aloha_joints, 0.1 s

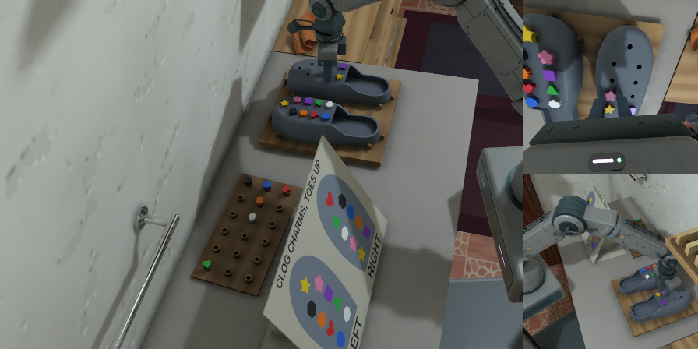R joints 51 49 11 79 -10 53 -31, 499 -424 100, 0 0 -100, -10 -99 0, 19. Torso joints 592. Base. Camera 564 863 1272, 7 -63 -77, -100 -1 -8
[0.890, 0.855, 0.198, 1.378, -0.182, 0.927, -0.547, 0.18, 0.592, 0.000, 0.000, 0.000]

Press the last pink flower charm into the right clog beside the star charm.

[0.889, 0.856, 0.197, 1.377, -0.182, 0.928, -0.546, 0.29, 0.592, 0.000, 0.000, 0.000]
